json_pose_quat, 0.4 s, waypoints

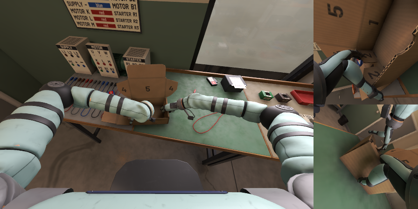R 450 -54 873, 24 24 -94, -5 97 23, 14, tips 12 24 105, 17 50 104, 4 51 104. L 411 153 917, -8 52 -85, -99 -16 -1, 81, tips 13 21 98, 18 -99 98, 3 -101 99. Base. Head 0 50. Camera 96 2 1431, 60 0 -80, 0 -100 0
{"right": {"position": [0.450, -0.054, 0.873], "rotation": [0.125, -0.010, 0.985, 0.120], "gripper": 0.014, "thumb": [0.012, 0.024, 0.105], "index": [0.017, 0.050, 0.104], "middle": [0.004, 0.051, 0.104]}, "left": {"position": [0.411, 0.153, 0.917], "rotation": [0.179, -0.733, 0.624, 0.204], "gripper": 0.081, "thumb": [0.013, 0.021, 0.098], "index": [0.018, -0.099, 0.098], "middle": [0.003, -0.101, 0.099]}, "base": [0.000, 0.000, 0.000], "head": [0.001, 0.874]}

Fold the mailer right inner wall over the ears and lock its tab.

{"right": {"position": [0.451, -0.048, 0.874], "rotation": [0.109, -0.006, 0.993, 0.055], "gripper": 0.008, "index": [0.017, 0.049, 0.104], "middle": [0.004, 0.051, 0.105]}, "left": {"position": [0.413, 0.152, 0.914], "rotation": [0.176, -0.733, 0.623, 0.210], "index": [0.010, -0.098, 0.098], "middle": [0.011, -0.097, 0.100]}}
